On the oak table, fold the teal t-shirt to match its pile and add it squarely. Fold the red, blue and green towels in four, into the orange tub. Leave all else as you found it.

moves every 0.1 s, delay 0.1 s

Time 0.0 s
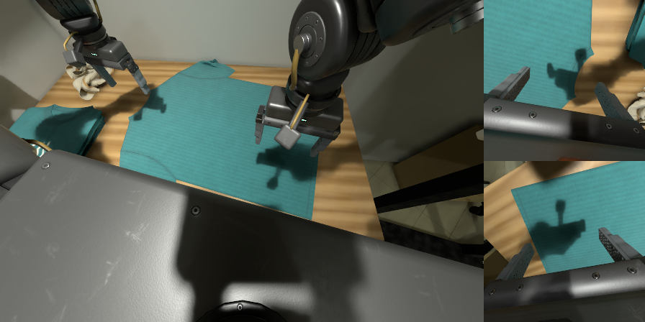C563 R523578299500600500404500527110e584492298 L412589360500600500404500528110e376499314 E516564

hold
E510496
E535487
E569475
E600464
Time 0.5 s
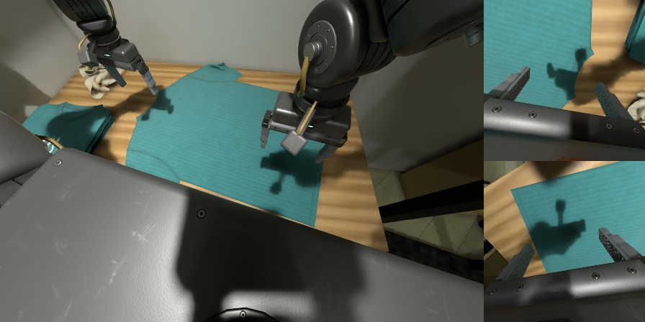C561 R528578297500600500406500535110e588493291 L422590366500600500406500535110e383499322 E520562

E618457
E616458
E597464
E564477
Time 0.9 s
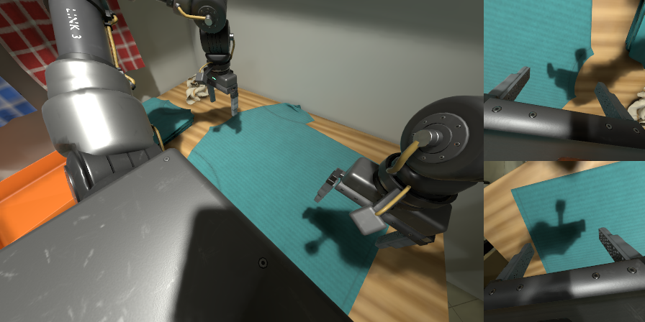C551 R552581274500600500433500575110e603495240 L491592384500600500433500575110e436502364 E548552

hold
hold
hold
hold
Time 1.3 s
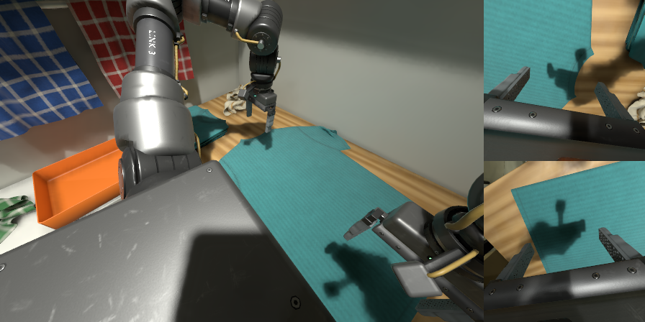C548 R558582264500600500446500584110e602496222 L515593383500600500446500584110e458502371 E557549

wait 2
E501499
E514488
E542466
E573442
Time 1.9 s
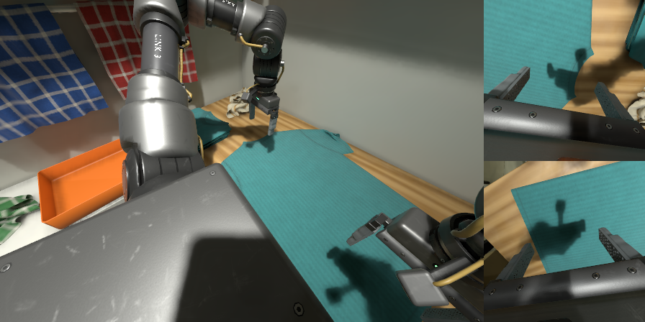C546 R559582261500600500449500586110e602497218 L520594382500600500449500586110e462503372 E559547

E593426
E592426
E570443
hold
